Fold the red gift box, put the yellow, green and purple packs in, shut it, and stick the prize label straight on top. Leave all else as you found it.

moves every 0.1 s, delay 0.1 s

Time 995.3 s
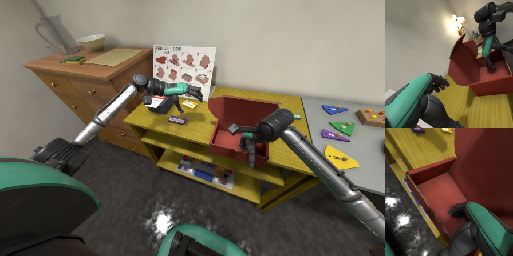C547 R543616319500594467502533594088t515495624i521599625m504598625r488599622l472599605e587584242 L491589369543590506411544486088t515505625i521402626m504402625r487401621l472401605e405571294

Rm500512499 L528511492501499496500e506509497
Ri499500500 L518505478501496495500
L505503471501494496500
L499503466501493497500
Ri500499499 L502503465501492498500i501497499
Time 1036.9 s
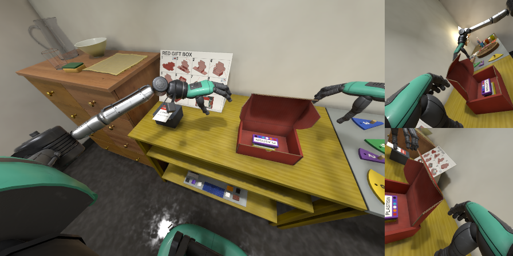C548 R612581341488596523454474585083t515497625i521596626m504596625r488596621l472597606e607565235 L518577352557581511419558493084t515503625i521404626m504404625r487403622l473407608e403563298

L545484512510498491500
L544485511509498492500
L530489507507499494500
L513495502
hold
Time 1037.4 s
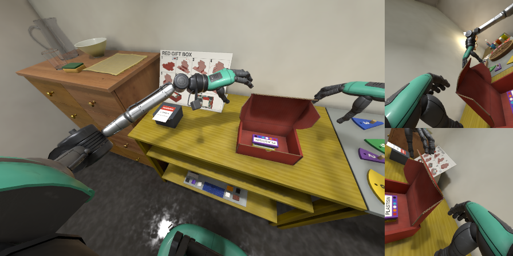C548 R612581341488596523454474585083t515497625i521596626m504596625r488596621l472597606e607565235 L536570358566572523426568500084t515503625i521404626m504404625r487403622l473407608e418569304

hold
hold
R485500503500499499500 L510502496499499500500e502497504
R470500506501498499500 L519503492498498500500
R462500507501498498500 L524504489498498500500
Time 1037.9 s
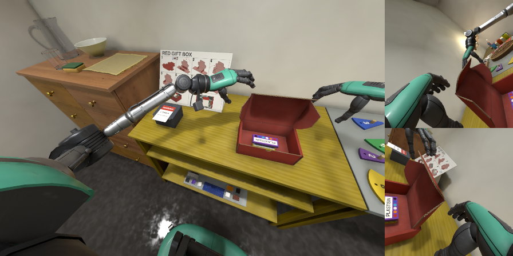C548 R608581342488597523453474584083t515497625i521596626m504596625r488596621l472597606e607565235 L539570357566572523427568499084t515503625i521404626m504404625r487403622l473407608e419569304

R464500507501498498500 L523504490498498500500
R467500505501497498500 L522505490497498500500
R470500503502496499500 L519506491497497500500
R475500501502495498500 L516507492496496500500
R479500499502495498500 L514508492496496499500
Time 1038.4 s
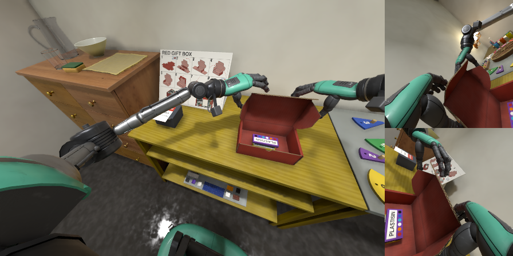C548 R593581344490596525449474582083t515497625i521596626m504596625r488596621l472597606e604568236 L549573353565573523426567494084t514503625i521404626m504404625r487403622l473407608e425569307

R483500497503495498500t500501500 L510508491497498499500t501499500
R486501494503495499500i500501500r500498500l500499500 L507508490498501498500
R490502492504495501500t501507501i500499500m500498500r500495500l500496502 L502507490500505498500
R493504491504496503500t501508501i501497500 L499507489501508497500
R495505490505496504500 L496508489502510497500
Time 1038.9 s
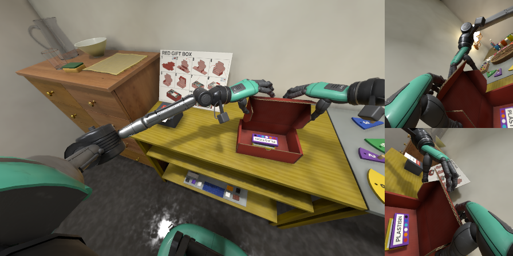C548 R585581342489595530441469575082t514498625i520596626m504595625r488593621l472595607e604571234 L553576348566572519428569491083t514502624i521404626m504404625r487403622l473407608e427571306

R495504489505496504500t501502500i501500500 L496509489503511497500t502500500
R495505488505495503500t501499500i501502500e502505485 L496509488503512498500
R496505488504494503500t501498500m500501500 L497509487503512499500i501502500
R496506488504494503500t502498500i501502500 L497510486503512499500i501503500
R497507488504495504500 L497511486503513499500i501504500
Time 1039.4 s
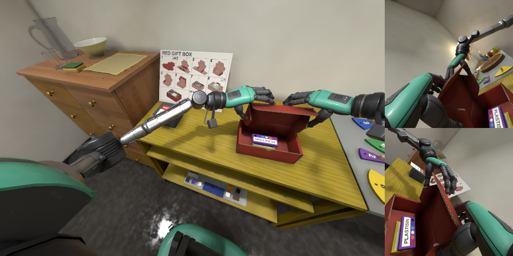C548 R583584337480591537438459567081t513499625i521595626m504595625r488592621l472593608e604575226 L552580342572569509431572508084t515502624i520401625m504404625r487403622l473407608e427576303

R497507488504494503500t502499500m500501500r500505500l500504498 L496512487503514500500
R497508489505493503500 L496512488504514502500i501505501
R497509489505493503500 L497513488504514502500i501506501
R497510489504493503500t501502500l500501500 L497514488504514502500e507499503
R497510490504493502500l501499501 L497514489504513503500i500507501
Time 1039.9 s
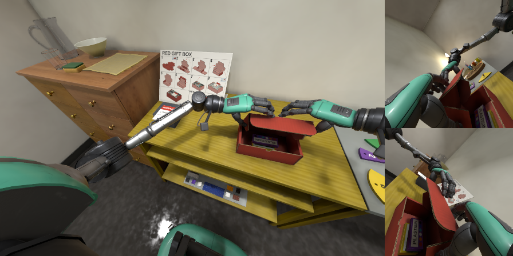C548 R581588331471586542433451556085t515495624i521596626m504596625r488596621l472597606e603579221 L550585335572569497434570528085t515503624i521401624m504404625r487403622l473407608e431580301

R497510491504493502500t501503501l501500500 L497514490505512504500i500507501
R498511492504493501500t501504501 L498515491505511504500t502498500i500508502
R498510492503493501500l500501500 L498514491505511504500
R498506495502496501500t501505501 L499510494503507503500t502497501i500508502
R499502498
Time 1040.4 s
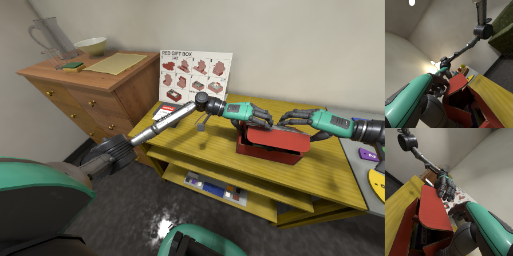C548 R579593327464582543429445544085t515496624i521596626m504596625r488596621l473597606e600582218 L548592330567573489438564546085t515504624i521403625m504404625r487403622l473406607e434579302

Rt501505501
R500499500t501505500 Lt501496501i500507501
Rt500505500
Li500508501
Lt501496500
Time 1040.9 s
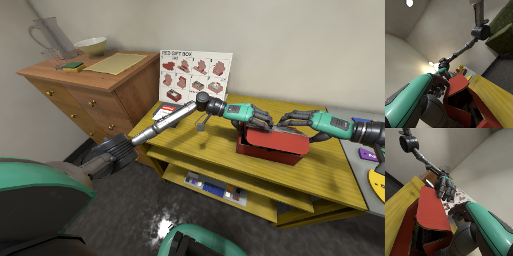C548 R579594327463582544429445544083t516498624i521596626m504596625r488596621l473595607e600583218 L549592330566574488438563547084t515503624i521404626m504404625r487403622l473406607e435579303

Rl499502499 Lt502497500i500506501m500498500r500499500l499496498
R500499499500499499500t500498501i500505500m500506500r500505500l499506497 L499501501t502498500i500505501r500498500l499495498
R502500498500498497500t500497501 L497500501
R503502498501497496500t500497501 L496499501t501499501i499505501
R503503498501497495500 L495498501i499505501
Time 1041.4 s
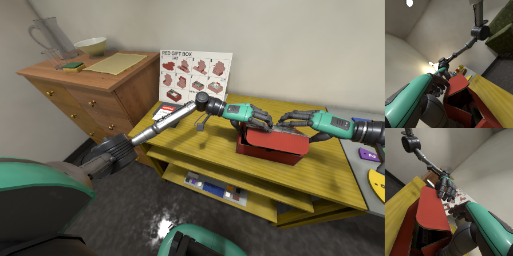C548 R580593326464583543427447542092t515494625i521602626m503601625r488601621l473599605e600582218 L548592330566574488438563547085t516503624i521403626m504402625r487402622l472402606e435579303

R502504498502498499500 L495496502
R503506498503498504500t499500500 L495494502i500504501
R503508497504498508500t500499500 L495493501i500503501
R502508497505498509500 L495492499
R501506498504499507500t500499500 L494492494499496501500t499501500i500499500
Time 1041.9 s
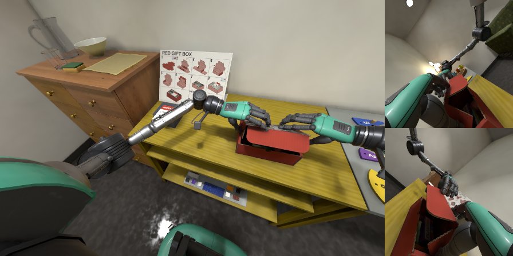C548 R581596325459579546428441536093t515494625i521602625m503601625r488601621l473600605e599583218 L546590331566574489438563547083t516503625i521406627m504402625r487402622l472401605e433578303

R500506499t501502500m501499500r500496500l500498501 L492492488497490503500i500496499
Rt502505501i500497501m501498500 L490494482496485504500
L490495478495483504500
Rt501503501 L492495477495483504500e464485495
Ri500497501 L495496477495483504500
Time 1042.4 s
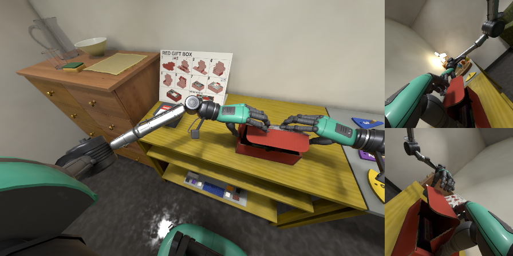C548 R582596325456576548430438535089t513497625i521603625m504600625r488597621l473597606e598585218 L541587324563578498426561529086t515504625i521403626m504402625r487401622l472401605e421576300

Rt502503501 L499496478495482504500
L503497478495483504500
L507497479494484504500
L510499481494484505500
L512500484495482506500e521530488
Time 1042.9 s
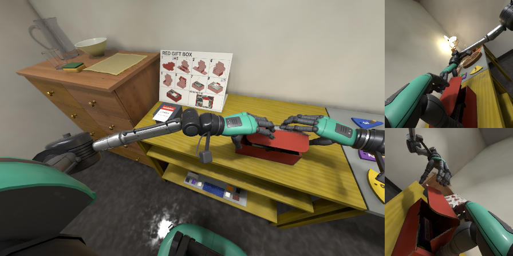C547 R582596325457576548430438535089t513497625i520603625m504600625r488597621l473597606e598585218 L542587313555583509417555500086t515504625i521402626m504402625r487401622l472401605e412570300

L513500486495481506500
L514499487495481505500
L515500486495482505500
L516500486496482506500
L516500486496482506500
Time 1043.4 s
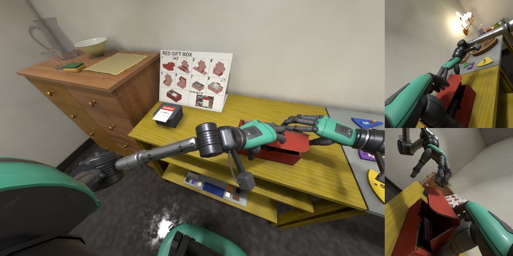C547 R582596325457576548430438535089t513497625i520603625m504600625r488597621l473597606e598585218 L547587307544588517417547471086t515504625i521402626m504402625r487401622l472401605e426586293

L516499487496482506500
L516500487495482506500
L517500487495482506500e548506492
L518500488496482506500
L518499489496482506500
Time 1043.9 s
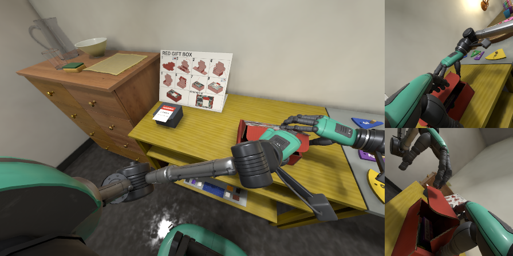C547 R582596325457576548430438535089t513497625i520603625m504600625r488597621l473597606e598585218 L555587300528594521428534440086t515504625i521402626m504402625r487401622l472401605e449593288

L518500489495482506500
L518502490495482505500e543493491
L518505492496482504500e537488497
L518509495497482503500e533485500
L517512497497482502500e530485500
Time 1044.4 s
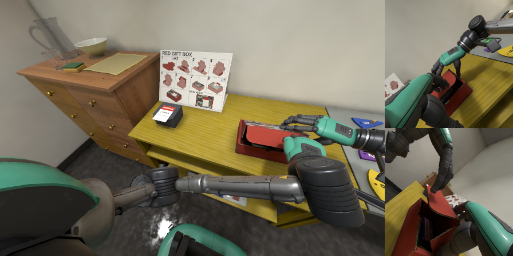C547 R582596325457576548430438535089t513497625i520603625m504600625r488597621l473597606e598585218 L563588294513597520449524417086t515504625i521402626m504402625r487401622l472401605e471591283

L513511498498486502500e521489499
L506506499499493501500e511494499
hold
L500500501
hold
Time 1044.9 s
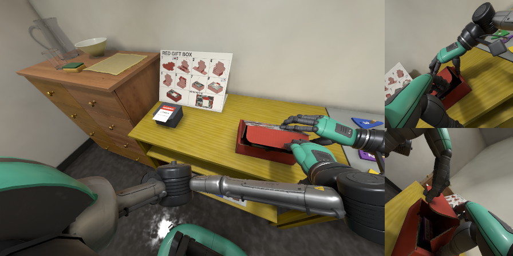C547 R582596325457576548430438535089t513497625i520603625m504600625r488597621l473597606e598585218 L567591293508598519462521410086t515504625i521402626m504402625r487401622l472401605e480586283

L501501502500500500500
R498505501500499501500 L501505504502500499500e497497508
R497505502500498500500 L502510508503499498500e494493515
L503512511504499498500e494490518
R497505502500498500500 L504511512505499498500e495490517
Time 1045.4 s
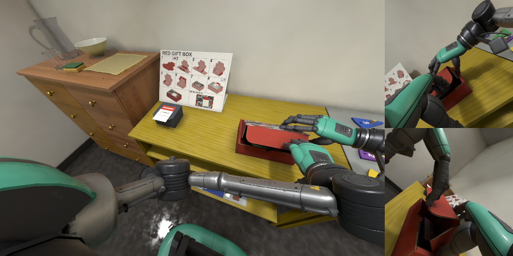C547 R582596325457577547429439534089t514497625i520603625m504600625r488597621l473597606e598585219 L568594296509597522463524410086t515504625i521402626m504404625r487401622l472401605e479585286

L504511512506500497500m500497501e495490516
L503511512508500497500e494491515
L503509513509500496500m500497500e494495508
L503508512509500496500m500496500e494501502
L504507511508501496500e495503500
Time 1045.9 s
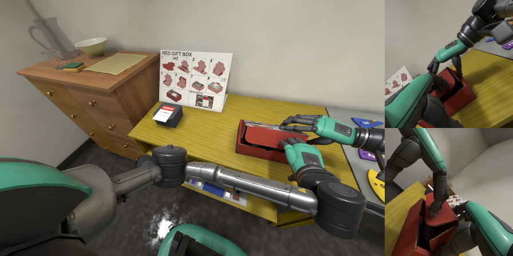C547 R582596325457577547428439534089t514497625i520602625m504600625r488597621l473597606e598584219 L570598302514592535466538414086t515504625i521403626m504404626r487402622l472401605e476581293

R497505501500499500500 L503508510508501497500r500500499
R496506501499498498500 L502509507507500497500m500496499
R495507501499496495500 L501511504505500498500i501499499
R494508501498495493500 L500512500503500499500
R493508501498495491500m500499500 L499512499m500495500
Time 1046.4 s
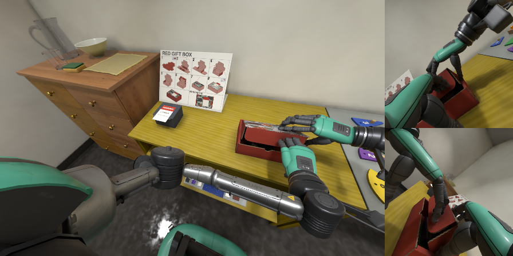C547 R581597325459579545425442532088t514497626i520602625m504600625r488597621l473597606e599584220 L571602305519587546467549419086t515504625i521403626m504403625r487402621l472401605e474582293

R493509501498495490500 L499511498
R493509500498495489500 L499510497i500499500
R493509500497495489500t502500500r500504500l499504498 L499508495
R493509500497495489500t502499500 L497504493m501495500
R493507500497496488500m500501500 L495499489
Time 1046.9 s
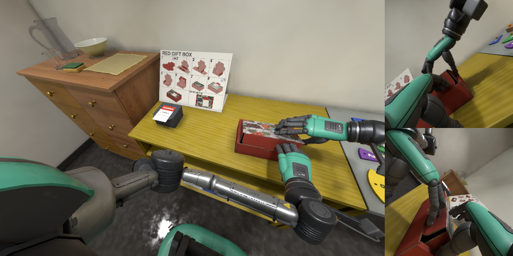C547 R579599325471587540413458527083t513500626i520598627m504599625r488599621l473598606e601581222 L571607303519586547468551420087t515504625i521402625m504401625r487402621l472401605e473584291

R493506501497497486500t502498499i501503499 L491496487499501500500m500499500
R493504501496498484500t502497499 L485493491499504500500m500503500e487500508
R494503500496499482500t502498500 L478492498500507500500e476498516
R495503500497499481500t502498500 L474492504500508500500m500503500e468496519
R496503500497498481500t501495499i501508498m500502500 L473492506500508500500
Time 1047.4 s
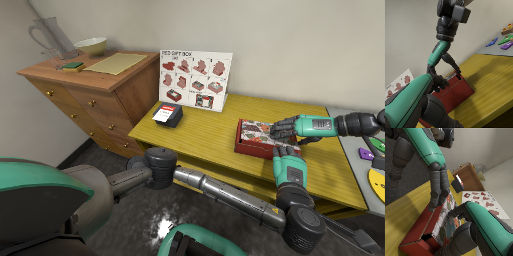C548 R578600324493594534405484525085t514497625i520595627m504600625r488601621l472599605e603577224 L563605299522586545463550422088t515504625i521401625m504401625r487402621l472401605e468584293

R497503500497498481500i501509497 L473491507500508500500
R497504499497498482500i501509497 L473492506500509500500
R497504499498499486500i501507497 L473492507500509500500
R498503499498499490500i502508497 L475493506499508500500
Ri502508496 L484496503
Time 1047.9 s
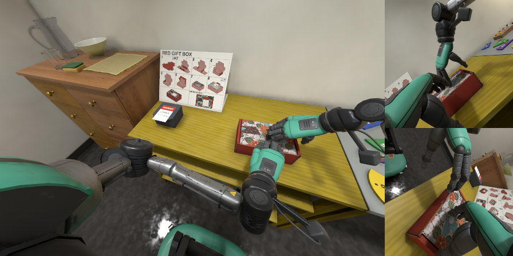C548 R577602324518594531403511523092t515493624i520600626m504601625r488601621l472599605e605574227 L552601302528586542452551428087t515504625i521401625m504402625r487402621l472401605e449582301

Ri502508496 L494498501500502501500
Ri503509496 L500500500
Ri503510495 L501500500500500500500e501497502
Ri503511495
R499502500500500499500i503511494
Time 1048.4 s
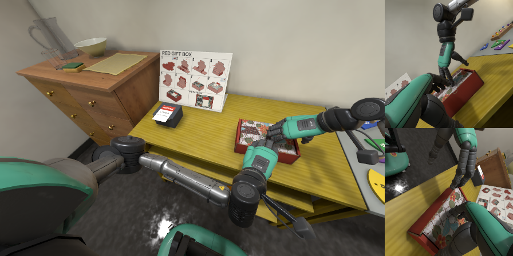C548 R578602324521593530404515522094t515493624i521604625m504601625r488601621l472599605e605573228 L548600303530587540449550430087t515504625i521401625m504402625r487402621l472401605e443580302

Ri503510494
Ri503506496
R499501500i502501499
Ri501496502 Lt500501499i499500500m500502500
Ri500494503 Lt500503499i498498500m500517497r500509500l500502501
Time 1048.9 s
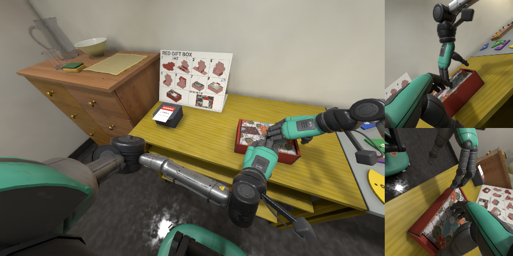C548 R577602324522593530404515522096t515493624i523612620m504601625r488601621l472599605e605573228 L548600303530587540449550430087t515504625i521401625m504402625r487402621l472401605e443580303

Ri500493503 Lt500505499i496495500m500543480r501533493l502523505
Ri500495503 Lt500507499i495494499m501548461r502555466l506551492
Ri500493503 Li496496499m502534458r503546449l507556465
Ri500491504 Lr502523459l504533451
Ri500490504 Lr501503478l501509465
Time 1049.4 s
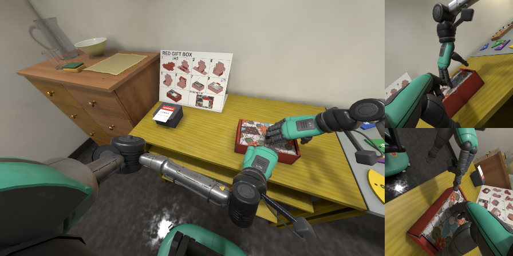C547 R577602324522593530404515522096t515493624i522609622m504601625r488601621l472599605e605573228 L548600303530587540449550430071t515512623i516395624m506455584r490460580l479460586e443580303

Ri500489504 Lm500501494l500499487
Ri500489503m500499500r500499500l500499501 Li500501500m500500495r500499496l500499496
R505494499t500506500i499488502m500494500r500493500l500494503 L490498509t500495501i500506501l500499497
R509482498t500512500i500487501m500488500r500488500l500490504 L475494522499499501500t500489501i500511501
R514476497499502502500t500511500i500489500m500488500r500487500l500491503 L462491532498498502500t500488501i500514501e454481508
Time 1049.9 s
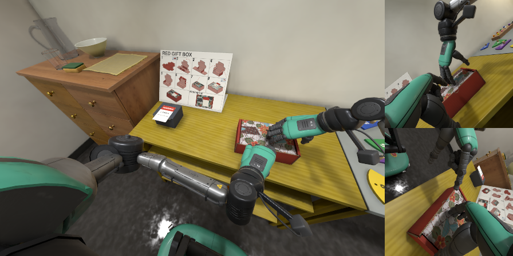C547 R578601324522593530404515522086t515496625i521596626m504598625r488597621l472596607e605573228 L545600305529587540449550430066t515509624i515399625m506457574r490460567l478461560e442579303

R517478497498504505500t500510499i500491499m500488500r500487500l500490502 L458490535t500487500i500514500e450476506
R523487497497507509500t500511500i500490500m500488500r500487500l500488500 L458491535498499501500t500488500i500513500e448473503
R529495498496510512500t500512500i500489500m500488500r500488500l500488500 L459491535497499501500t500488500i500513500e450472498
R531501497495512514500t500512500i500488500m500489500r500495500l500496500 L459490535497498502500t500487500i500511500e452470494
R531502497494512515500i500494500m500495500r500495500l500496500 L458490534498498502500t500489500i500505500e454469489
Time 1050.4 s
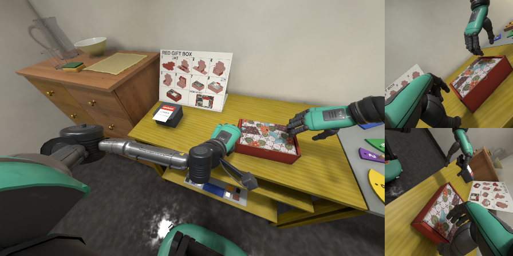C548 R588593322512596524405504532049t515515625i521580626m505578625r488576621l472577609e607570227 L525595322527589537450546427035t515489624i516421625m506457574r490460566l478461560e417567305

R530501497495512515500t500502500i500494500m499496500 L457491532499498501500t500501500e455467485
R529501497495512515500t500498500i500499500m499500500 L455492530499499501500t500499500i500505500m500500498r500500498l501500499
R528501497495512514500t500503500i500497500m500498500 L453493527500499500500i500502500m501500500r500500499l501500500
R528502497494512514500t500502500i500499500m500499500 L451493523502499499500t500498500
R521501497496509511500t500504500i500497500 L450495520503499498500t500495499i500503499m500500499r500500499l500500499
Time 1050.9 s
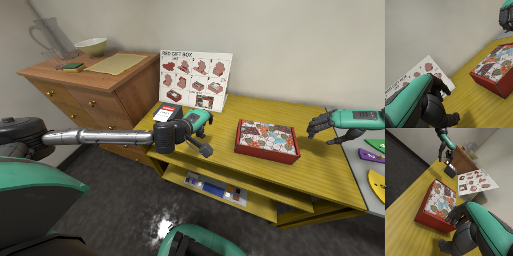C547 R602595320490598514416484551038t515520624i521573626m504573625r488573621l473575609e608569226 L502591337524590537451544425026t515483625i516427625m506457573r490460565l479461559e395551296

R510500498498505505500t500501500i500499500 L449495518504499497500t500499500i500501500m500500501r500500501l500500501
Ri500501500 L448496516504500497500t500496500i500504500m500500499r500500499l500500499
Ri500501500 L449497514504500498500t500500501i500498500m500500501r500500501l500500501
R500500500 L450499514505499498500
R500500500500500500500 L453502512506499497500t500501500
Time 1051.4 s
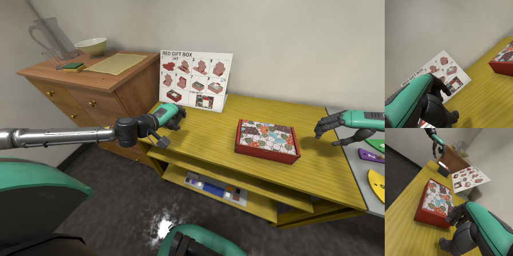C547 R606595320483598512421479557036t515522624i521573626m504572625r488573621l473575609e608569226 L477588346528586543454552428023t515480625i516428625m507457573r490460566l479461559e379533277

L454506510507500496500e491484471
L456509508507500495500e493494474
L458510508508499494500
L459511507509499494500
L460511507509500494500
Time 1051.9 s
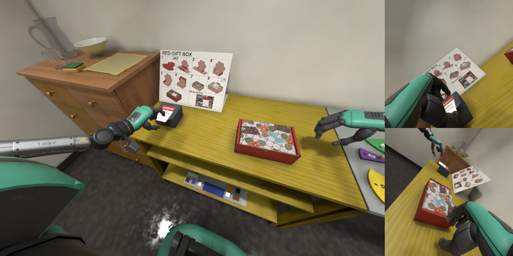C548 R606595320483598512421479557036t515522624i521572626m504572625r488573621l473575609e608569226 L455591351535576555460565436024t515481625i516426625m506457574r490460566l479461560e374525263

L460511506509500495500
L470508504506500496500
L486504502
L498500501501500499500
R501500500
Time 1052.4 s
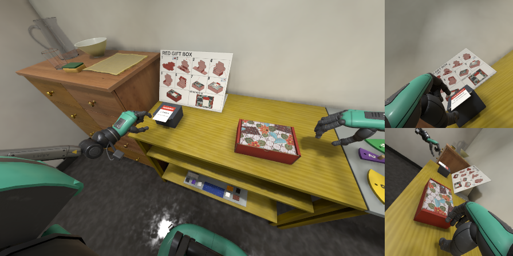C548 R606595320483598512421479557036t515522624i521573626m504572625r488573621l473575609e608569226 L442594353540567562464574443024t515481625i516426625m506457574r490460566l479461560e374525261

hold
L501501500501500499500
L502508503507501496500
L504514507513501492500
L505518509515500490500
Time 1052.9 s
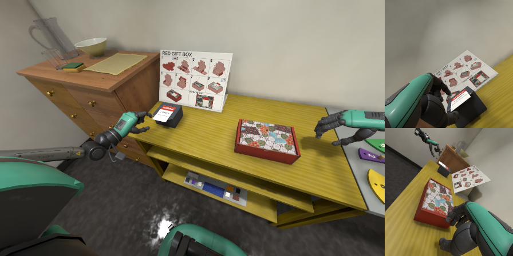C547 R606595320483598512421479557036t515522624i521572626m504572625r488573621l473575609e608569227 L442596354543562566467579448024t515481625i516426625m506457574r490460566l479461560e374527263

L506518509515500490500
L507515509514500491500
L508512510512500493500
L509507513509500495500
L509505514505500497500
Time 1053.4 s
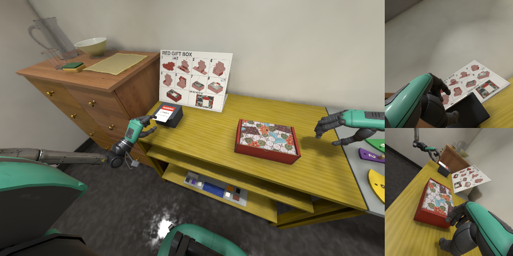C548 R606595320483598512421479557036t515522624i521573626m504572625r488573621l473575609e608569226 L446602360550537578480593469024t515481625i516426625m506457574r490460566l479461560e380540279

L510502515504500497500
L509501514503499498500
L506501509
hold
L500499500500500500500
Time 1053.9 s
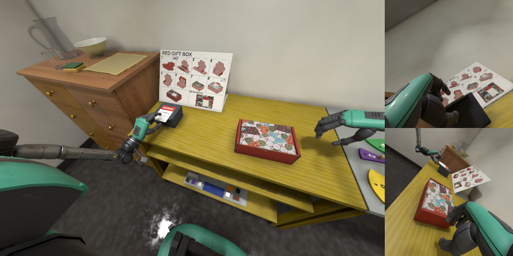C548 R606595320483598512421479557036t515522624i521572626m504572625r488573621l473575609e608569226 L449603366551531580483595474024t515481625i516426625m506457574r490460566l479461560e385546286

hold
Lt500498500i500498501
Lt500494500i500503501
hold
Lt500495500i500505500
Lt500495500i500506500
Li499506500
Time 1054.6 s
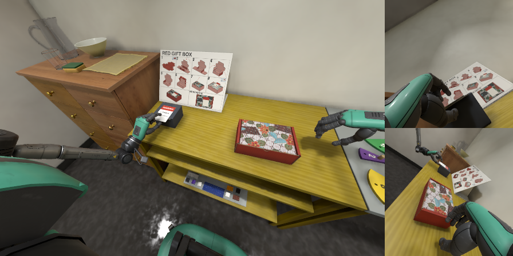C548 R606595320483598512421479557036t515522624i521572626m504572625r488573621l473575609e608569226 L450603366551531580483595474017t515475625i516429626m506457574r490460566l479461560e385546286

Lt500496500i500506500
Lt500496500i500506500
Lt499496500i500507500
Lt499495500i500506500
Lt500495500i501507500
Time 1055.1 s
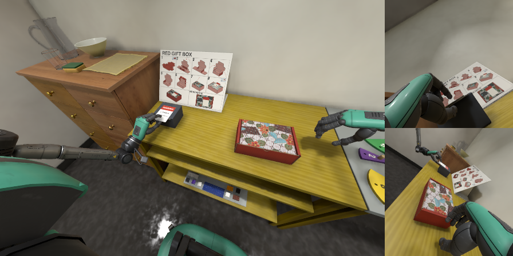C548 R606595320483598512421479557036t515522624i521572626m504572625r488573621l473575609e608569226 L450603366551531580483595474006t515469625i515438626m506457574r490460566l479461560e385546286

Lt500495500i501507500
Lt500495500i501507500
Lt500495500i501505499
Lt500495500
Lt500498499i500503499
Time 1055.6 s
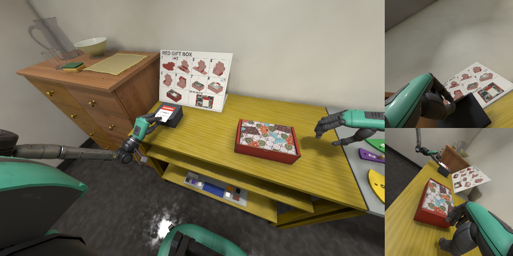C548 R606595320483598512421479557036t515522624i521572626m504572625r488573621l473575609e608569226 L449603366551531580483595474000t515463625i517447626m506457574r490460566l479461560e385546286

L500500500t501496498i501506498m500500499r500500498l500500498
Lm500500497r500500497
Lt500495499i501507498l501500497
Lt500495499i501506498m500500497r500500497
Lm500500497l500499498
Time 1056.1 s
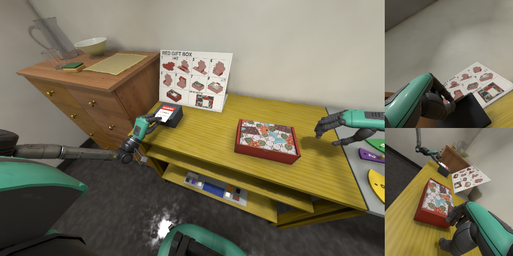C548 R606595320483598512421479557036t515522624i521572626m504572625r488573621l473575609e608569226 L449603366551531580483595474000t515461624i517448626m506457571r490460564l479461558e385546286

Lr500499498
hold
hold
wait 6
L499493498
L498485497i500503499l501500499
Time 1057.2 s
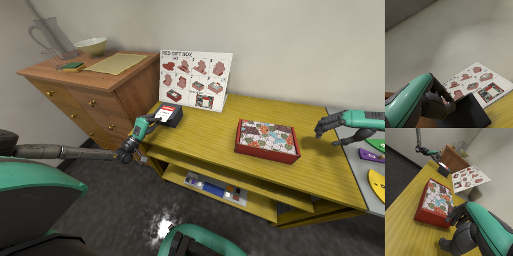C548 R606595320483598512421479557036t515522624i521572626m504572625r488573621l473575609e608569226 L449603366551531580483595474000t515462625i517450625m506457569r490459561l478460556e385546286

L496479494
L494476491
L493474489
L495472488
L502474487
